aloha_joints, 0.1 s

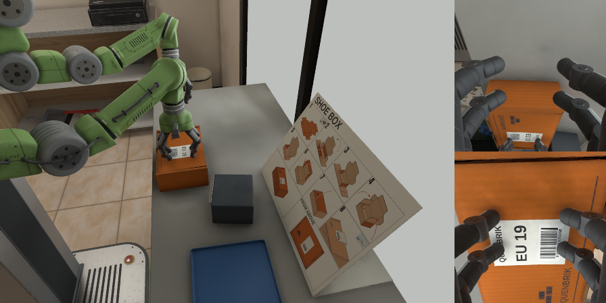R joints -34 -6 62 53 126 140 -19, 447 49 88, 0 0 -100, -100 2 0, 54, tips 19 -35 147, 18 35 146, -18 35 146, -18 -35 146. L joints 28 -16 81 40 136 149 -83, 457 323 117, 0 -31 -95, 100 0 0, 48, tips 18 32 147, 18 -32 147, -18 -32 147, -18 32 146. Torso joints 723. Base. Camera 467 -672 658, 13 76 -63, 98 -19 -2
[0.495, -0.277, 1.416, 0.703, 2.380, 2.599, -1.457, 0.38, 0.018, 0.032, 0.147, 0.018, -0.032, 0.147, -0.018, -0.032, 0.147, -0.018, 0.032, 0.146, -0.591, -0.107, 1.074, 0.933, 2.203, 2.443, -0.332, 0.43, 0.019, -0.035, 0.147, 0.018, 0.035, 0.146, -0.018, 0.035, 0.146, -0.018, -0.035, 0.146, 0.723, 0.000, 0.000, 0.000]

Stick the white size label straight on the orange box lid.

[0.495, -0.273, 1.413, 0.702, 2.381, 2.597, -1.455, 0.38, 0.018, 0.031, 0.147, 0.018, -0.031, 0.147, -0.018, -0.032, 0.147, -0.018, 0.032, 0.147, -0.590, -0.099, 1.053, 0.933, 2.215, 2.427, -0.321, 0.43, 0.018, -0.035, 0.146, 0.018, 0.035, 0.146, -0.018, 0.035, 0.146, -0.018, -0.036, 0.147, 0.723, 0.000, 0.000, 0.000]
